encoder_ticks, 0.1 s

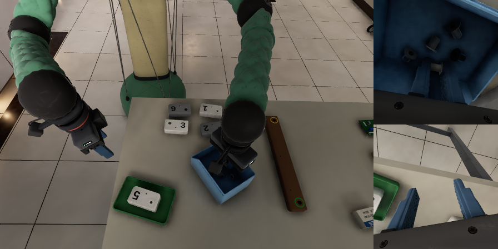R joints 60 15 -40 67 -123 107 103, 967 -100 79, -8 20 -98, -94 -35 0, 52. L joints 68 20 -57 53 -123 97 -33, 1029 221 18, -3 3 -100, -85 -53 1, 15. Torso joints 693. Camera 1284 54 569, -59 11 -80, 13 99 4
2729,2220,1588,2807,649,3261,3224,52,2817,2274,1394,2646,651,3153,1671,15,693

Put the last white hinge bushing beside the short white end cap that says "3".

2729,2220,1588,2807,649,3261,3224,52,2821,2275,1394,2649,654,3159,1673,13,693
